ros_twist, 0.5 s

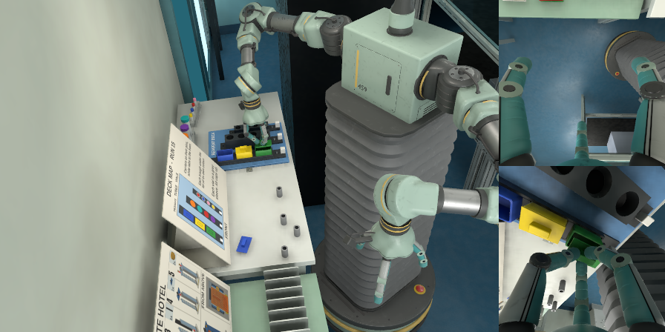R 285 -360 93, -2 13 -99, -85 52 8, 10, tips 0 -12 146, 11 7 147, -12 6 147. L 455 382 270, 0 0 -100, 0 -100 0, 142, tips 0 82 147, 71 -41 147, -71 -41 147. Base. Camera 962 723 1136, -36 -64 -67, -81 57 -11

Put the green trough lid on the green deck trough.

right_twist: {linear: {x: 0.001, y: 0.001, z: -0.011}, angular: {x: 0.04, y: 0.03, z: 0.02}}
right_gripper: {position: 0.000}
right_thumb: {thumb_x: 0.000, thumb_y: -0.003, thumb_z: 0.002}
right_index: {index_x: 0.001, index_y: -0.002, index_z: 0.000}
right_middle: {middle_x: 0.000, middle_y: 0.000, middle_z: 0.000}
left_twist: {linear: {x: 0.000, y: 0.000, z: 0.000}, angular: {x: 0.00, y: 0.00, z: 0.00}}
left_gripper: {position: 0.142}
left_thumb: {thumb_x: 0.000, thumb_y: 0.000, thumb_z: 0.000}
left_index: {index_x: 0.000, index_y: 0.000, index_z: 0.000}
left_middle: {middle_x: 0.000, middle_y: 0.000, middle_z: 0.000}
cmd_vel: {linear: {x: 0.000, y: 0.000}, angular: {z: 0.000}}
